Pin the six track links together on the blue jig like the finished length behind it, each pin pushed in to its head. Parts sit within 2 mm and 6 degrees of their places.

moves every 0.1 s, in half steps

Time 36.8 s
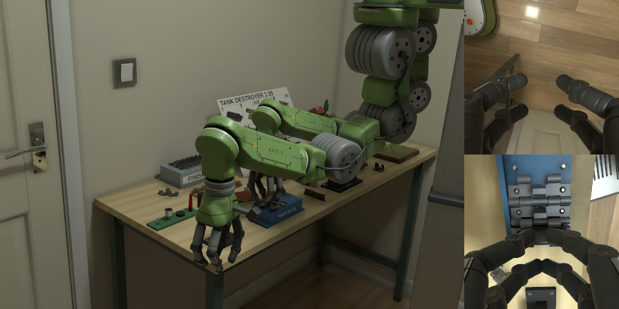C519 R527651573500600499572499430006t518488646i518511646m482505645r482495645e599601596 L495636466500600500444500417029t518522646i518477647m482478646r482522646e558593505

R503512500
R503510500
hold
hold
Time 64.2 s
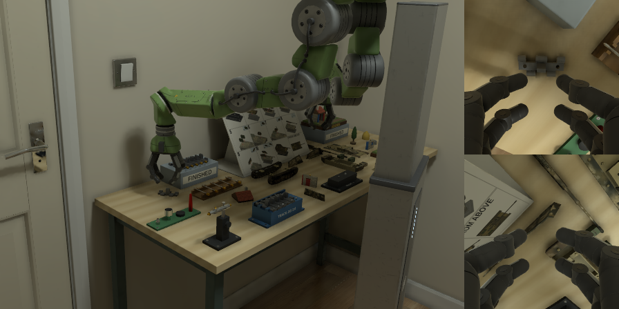C519 R593636728498600500600502504029t518478646i518523647m482522647r482478647e598584652 L450653615501600500598499481029t518522646i518477647m482478646r482522646e511572572

R517498512
hold
R502498496502500499500
hold
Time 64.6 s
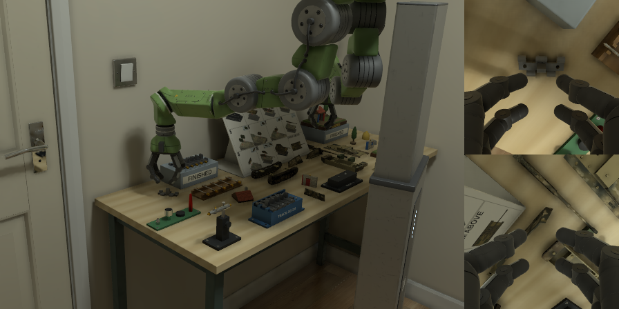C519 R595636730499600500600501499029t518478646i518523647m482522647r482478647e598584654 L450653615500600500598499481029t518522646i518477647m482478646r482522646e511572572

hold
hold
R499498496
hold
R499498496
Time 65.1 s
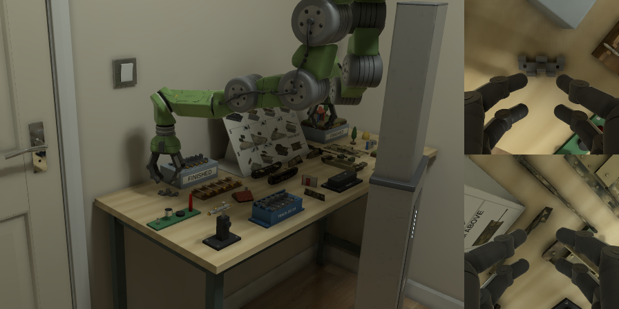C519 R595636730500600500600500499029t518478646i518523647m482522647r482478647e598584653 L450653615500600500598499481029t518522646i518477647m482478646r482522646e511572572

hold
hold
hold
L500518497501500502500t500496500i500505500m500504500r500496500
L500536497
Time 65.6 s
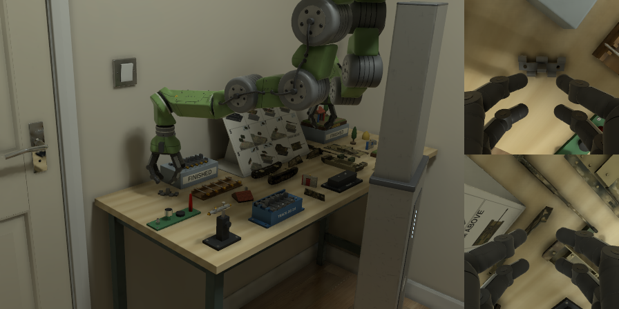C519 R595636730500600500600500499029t518478646i518523647m482522647r482478647e598584653 L450654615500600500598500481027t518521646i518478647m482478646r482522646e511573572

L500546497t500496500i500505500m500504500r500496500
L500542497t500496500i500505500m500504500r500496500
L500532497t500496500i500505500m500504500r500496500
L500516497t500496500i500506499m500504500r500496500
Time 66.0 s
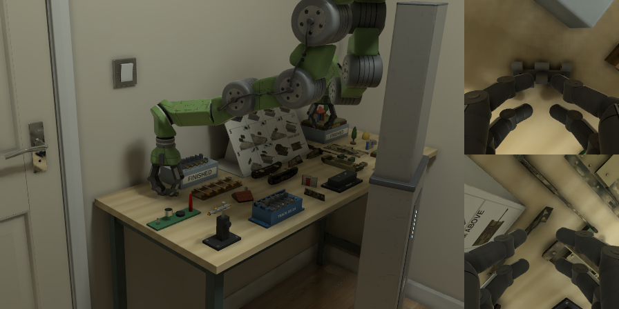C519 R595636730500600500600500499029t518478646i518523647m482522647r482478647e598584653 L450663615500600500598500481015t518516646i518485647m482484646r482516646e510575573

L503506498t500496500i500506499m500504500r500496500
Lt500496500i500505500m500504500r500496500
Lt500501500i500499500m500504500r500496500
Li500499500m500504500r500496500
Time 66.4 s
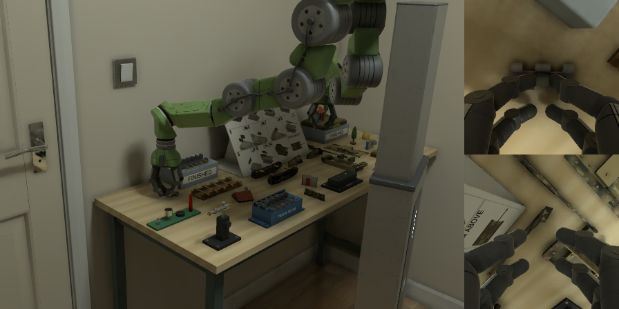C519 R595636730500600500600500499029t518478646i518523647m482522647r482478647e598584653 L450664615500600500598500481010t518513647i518488647m482488646r482512646e510575573

Lm500504500r500496500
Lm500504500r500496500
Lm500505500r500495500
L500498497i500501500m500502500r500498500
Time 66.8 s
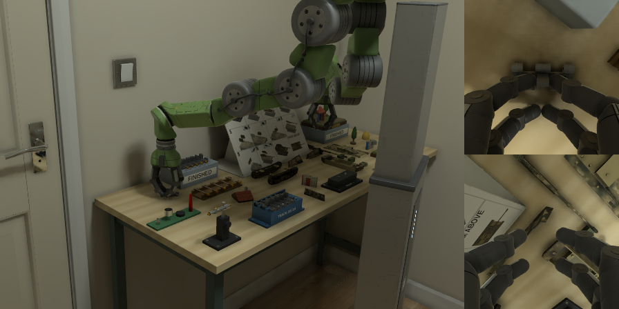C519 R595636730500600500600500499029t518478646i518523647m482522647r482478647e598584653 L450664615500600500598500481012t518515646i518487647m482493647r482507647e510575573

Lt500493498i500511496m500508496r500492496
Lt500498500i500503500m500503500r500497500
Li500503499m500504499r500496499
Lt500492496i500512494m500513494r500487494
L500482497t500485493i500521489m500522488r500478488
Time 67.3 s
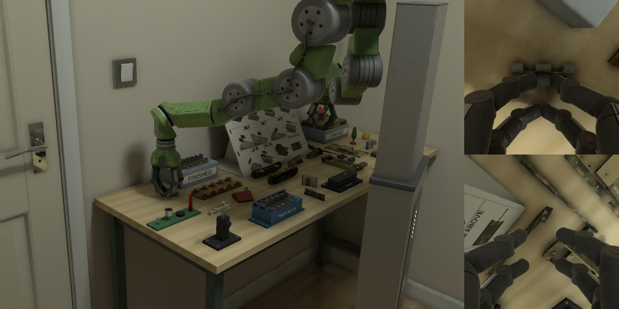C519 R595636730500600500600500499029t518478646i518523647m482522647r482478647e598584653 L450664615500600500598500481007t518513646i518490646m482494646r482506646e510575573

L500454497t500484492i500523488m500524486r500476486
L508420497500508500500
L522392496500522500500e531484484
L548394490500548500500
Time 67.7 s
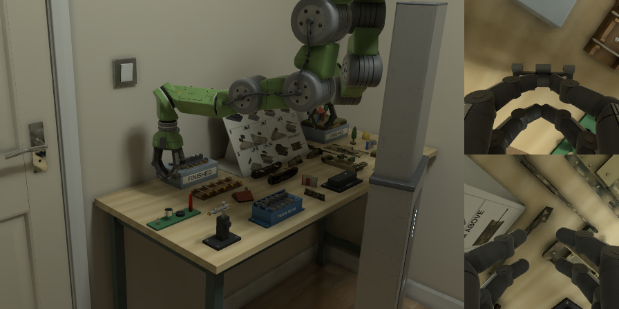C519 R595636730500600500600500499029t518478646i518523647m482522647r482478647e598584653 L453645615499600501595501470006t518512646i518490646m482495646r482505646e514573570

L580422486500580500500
L602460481499602498500
L609484481499612498500
L611496480498614497500
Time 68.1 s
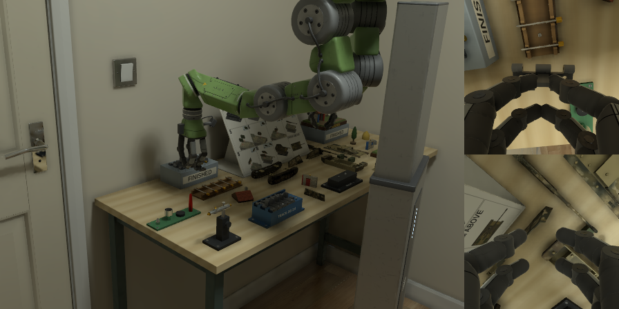C519 R595636730500600500600500499029t518478646i518523647m482522647r482478647e598584653 L474638611499600501551502414006t518512646i518490646m482495646r482505646e530575561

L611500480498614497500
L608502479499614498500
L608502479499614498500
L611502480499614498500
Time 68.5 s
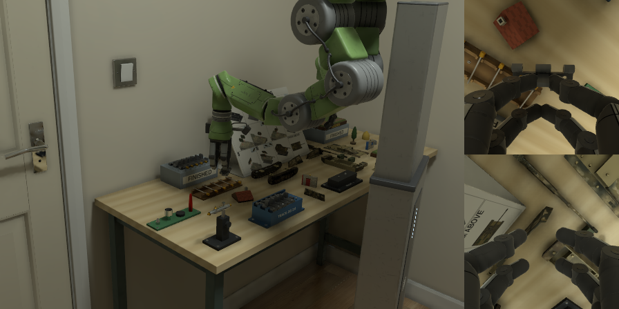C519 R595636730500600500600500499029t518478646i518523647m482522647r482478647e598584653 L496638608499600500471500404006t518512646i518490646m482495646r482505646e546578550

L612502481500614497500
L611502480500616497500
L608500479499614498500e533510441
L611500480499614498500
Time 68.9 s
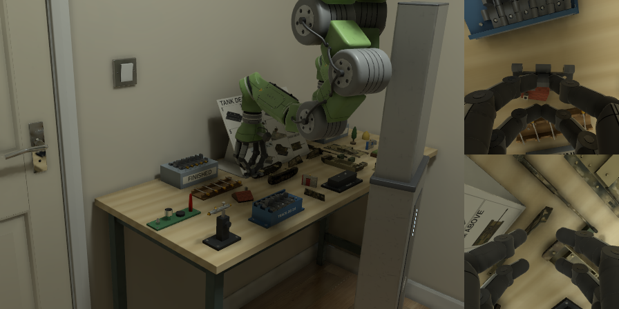C519 R595636730500600500600500499029t518478646i518523647m482522647r482478647e598584653 L519638604499600501410499456006t518512646i518490646m482495646r482505646e555580537

L611502480498614497500
L606502480499610498500
L598504482499602498500
L586506484500590497500
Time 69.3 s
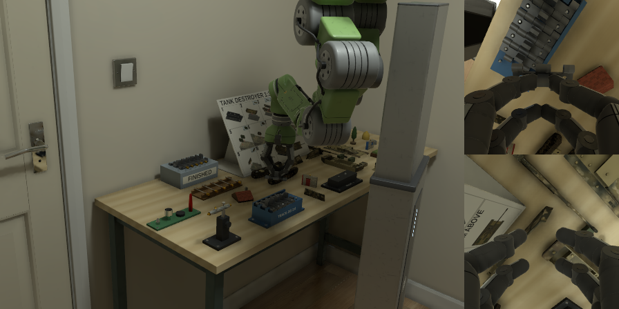C519 R595635730500600500600500499029t518478646i518523647m482522647r482478647e598585653 L540638600499600500405499531006t518512646i518490646m482495646r482505646e556580526

L575512485499580496500
L560520489499564498500
L542530492499546498500
L525534496500528497500
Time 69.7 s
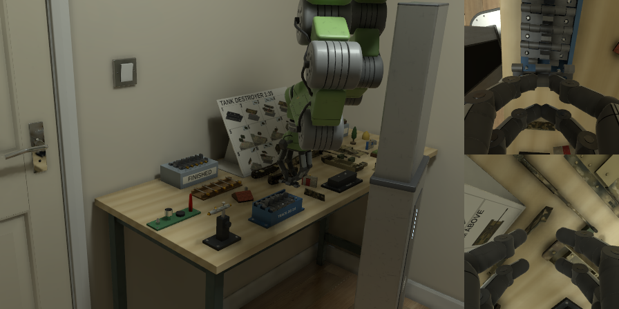C519 R595635730500600500600500499029t518478646i518523647m482522647r482478647e598585653 L552643599500600499426500567006t518512646i518490646m482495646r482505646e552582522

L512530499502514499500
L502518499
L499508498500500500500
hold
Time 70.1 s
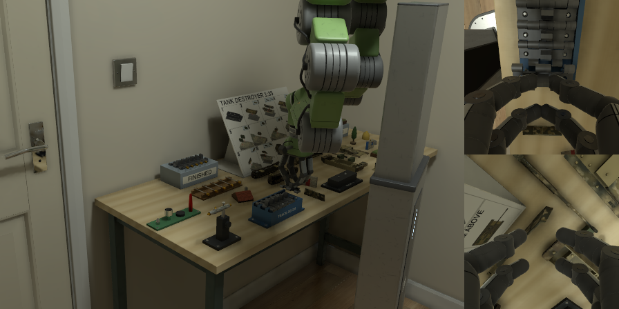C519 R595635730500600500600500499029t518478646i518523647m482522647r482478647e598585653 L552646599500600500428500570006t518512646i518490646m482495646r482505646e552584522

hold
L502498499
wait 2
L499510498
L498520501
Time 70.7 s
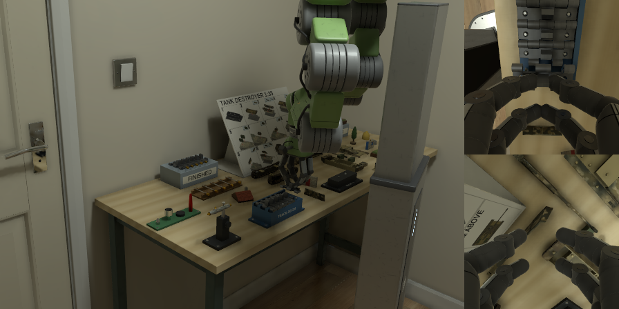C519 R595636730500600500600500499029t518478646i518523647m482522647r482478647e598585653 L552647599500600500428500570006t518512646i518490646m482495646r482505646e552584522

Re500498500 L498522501e501518504
Re500496500 L498516501e501520502
L499508498
L500504500
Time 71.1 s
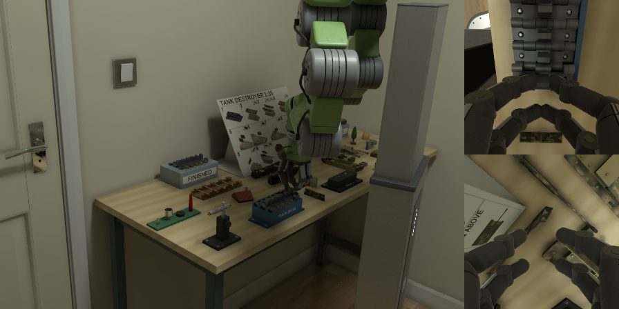C519 R595636730500600500600500499029t518478646i518523647m482522647r482478647e598584653 L552651599500600500428500570006t518512646i518490646m482495646r482505646e552587522

L499510498
L500516497
hold
L502504499
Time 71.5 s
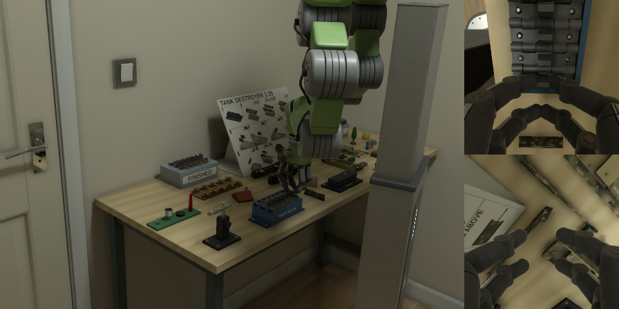C519 R595636730500600500600500499029t518478646i518523647m482522647r482478647e598584653 L552653599500600500428500570006t518512645i518490646m482495646r482505646e552588522

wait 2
L499500498t500488495i500517492m500518490r500482490
L499498498t500496498i500506498m500506497r500494497
Lt500501500i500499500m500499500r500501500
L502498499t500501500i500499500m500499500r500501500
Lt500502500i500499500m500499500r500501500
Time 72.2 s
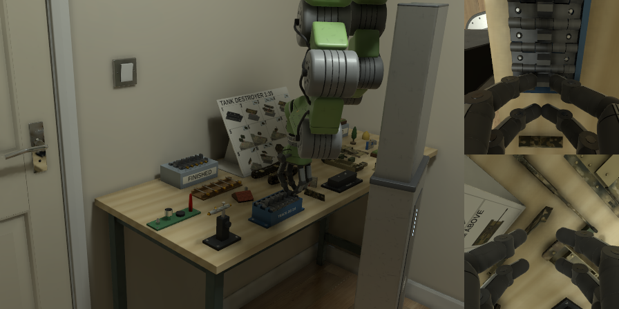C519 R595636730500600500600500499029t518478646i518523647m482522647r482478647e598584653 L552653599500600500428500570010t518514646i518488646m482493647r482507647e552588523

L500492500t500502500i500498500m500498500r500502500
L497468500500498500500t500506500i500494500m500493500r500507500
L487444500498490501500t500509500i500491500m500486500r500514500
Re500498500 L454436506492466506500t500506500e511492530
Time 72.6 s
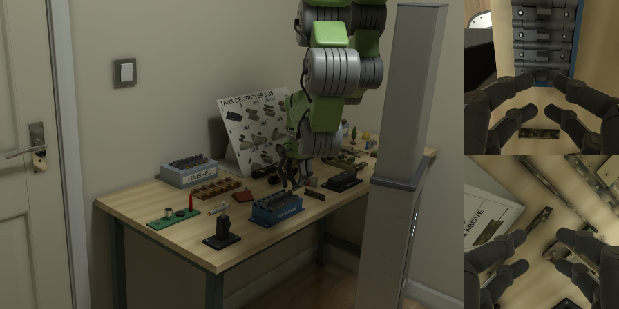C519 R595636730500600500600500499029t518478646i518523647m482522647r482478647e598584653 L551646600500600500426500567022t518520646i518483646m482486647r482514647e552586523

L417440514486442508500t500502500e513494559
Re498506501 L389462520480424510500t500499501e505484585
L375486521476414508500
L368498522474408505500r500501500
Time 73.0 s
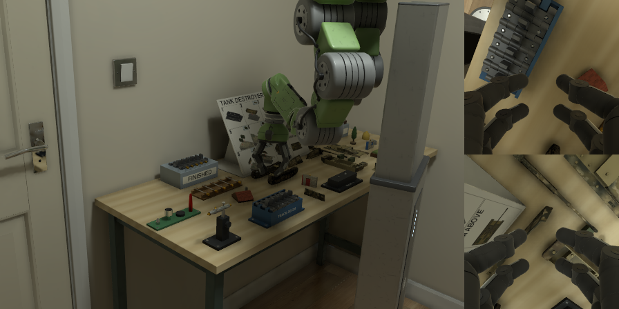C519 R595635730499600500600501499029t518478646i518523647m482522647r482478647e598585653 L530638603498599485403501523028t518522647i518478646m482478647r482522647e553583539

L366500523474408502500
L366500520474410500500
L370504518476412496500
L384514514479422493500t500501500
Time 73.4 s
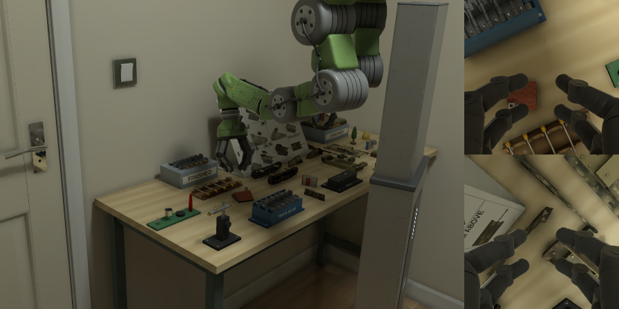C519 R595636730500600500600500499029t518478646i518523647m482522647r482478647e598585653 L502639608515594470409501458027t518522647i518478646m482478647r482522647e537575563

L402526511485434494500
L432538507492454496500
L461546502496472498500
L486542498
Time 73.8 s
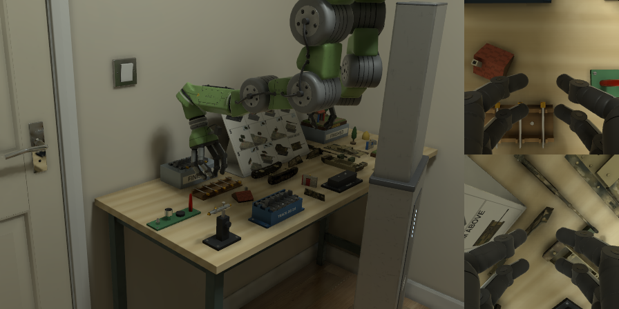C519 R595636730500600500600500499029t518478646i518523647m482522647r482478647e598585653 L487646610531590470430500429028t518523647i518478646m482478647r482522647e521573574

L499530498
L502516499
L500504500501500502500
hold
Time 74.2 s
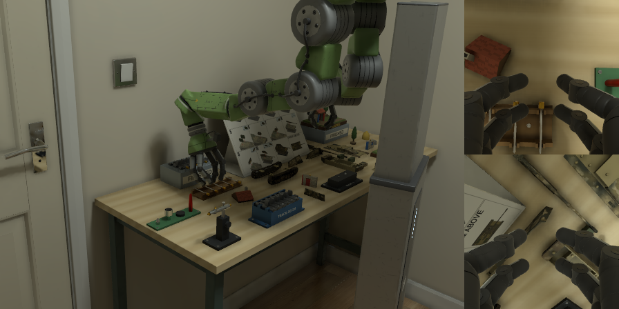C519 R595636730500600500600500499029t518478646i518523647m482522647r482478647e598585653 L487650610531591471431500428028t518523647i518478646m482478647r482522647e520575575

hold
hold
hold
L502498496
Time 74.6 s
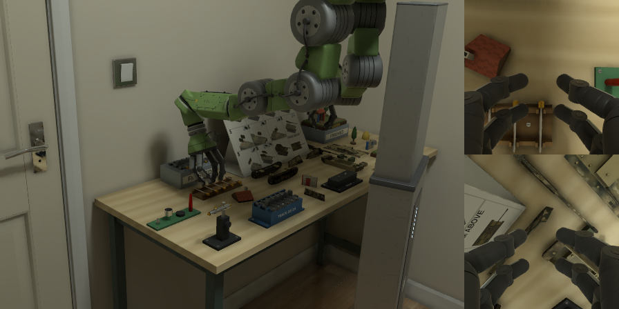C519 R595636730500600500600500499029t518478646i518523647m482522647r482478647e598585653 L487650610531591471431500428028t518523647i518478646m482478647r482522647e520575575

L501500494
hold
hold
hold
L502516499t500494500i500504500m500505500r500495500
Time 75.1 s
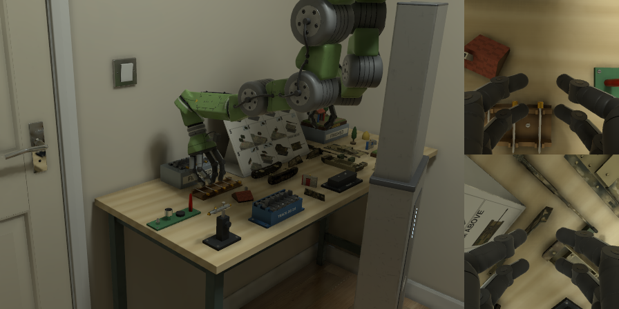C519 R595636730500600500600500499029t518478646i518523647m482522647r482478647e598585653 L487651610531591471431500428028t518523647i518478646m482478647r482522647e520575575

L502536499
L502544499t500494500i500504500m500505500r500495500
L500542497t500494500i500504500m500505500r500495500
L500530497t500494500i500504500m500505500r500495500
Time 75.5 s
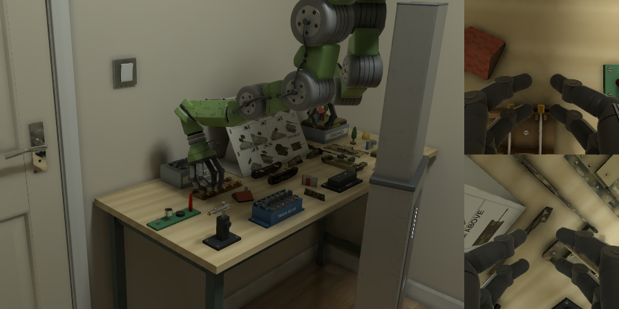C519 R595636730500600500600500499029t518478646i518523647m482522647r482478647e598585653 L487659610531590470431500428016t518515647i518483646m482484647r482516647e519579576

L502516499t500494500i500504500m500505500r500495500
L502506499t500494500i500505500m500505500r500494500
Lt500494500i500505500m500505500r500494500
Lt500495500i500505500m500506500r500494500
